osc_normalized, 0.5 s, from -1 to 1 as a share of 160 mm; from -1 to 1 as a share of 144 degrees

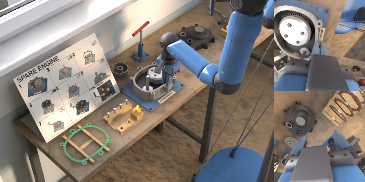R 442 -355 186, 0 0 -100, -74 -68 0, 94. L 408 138 94, 0 0 -100, -100 9 0, 8. Base. Camera -382 1313 1402, 46 -56 -70, -78 -63 0

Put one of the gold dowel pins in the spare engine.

[-0.003, -0.002, 0.001, 0.000, 0.000, 0.000, -1.00, -0.021, 0.002, -0.111, 0.001, 0.003, 0.000, 1.00, 0.000, 0.000, 0.000]
